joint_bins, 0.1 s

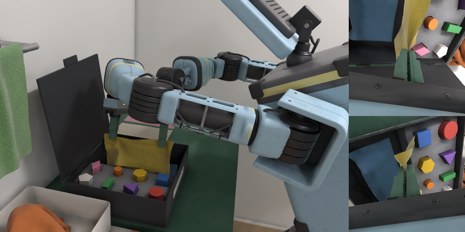R joints 122 -8 -90 73 -77 73 -117, 444 192 157, -10 32 -94, -28 90 33, 2. L joints 127 24 -102 67 91 -103 60, 604 241 155, -11 32 -94, -30 89 34, 2. Torso joints 394. Base. Camera -6 925 629, 45 -80 -40, -86 -51 6

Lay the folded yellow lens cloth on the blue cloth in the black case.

125 128 126 128 126 126 128 10 125 128 128 129 126 130 129 12 128 128 128 128
